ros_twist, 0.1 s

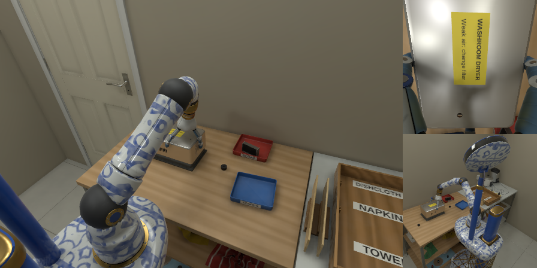R 608 92 109, 2 21 -98, 86 -50 -8, 142, tips 0 -96 136, 79 52 137, -70 41 144. Base. Camera -167 -409 828, 71 37 -60, 43 -90 -5

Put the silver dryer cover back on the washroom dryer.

twist: {linear: {x: -0.007, y: 0.004, z: -0.017}, angular: {x: 0.00, y: 0.00, z: 0.00}}
gripper: {position: 0.142}
thumb: {thumb_x: 0.000, thumb_y: 0.000, thumb_z: 0.000}
index: {index_x: 0.000, index_y: 0.000, index_z: 0.000}
middle: {middle_x: 0.000, middle_y: 0.000, middle_z: 0.000}
cmd_vel: {linear: {x: 0.000, y: 0.000}, angular: {z: 0.00}}
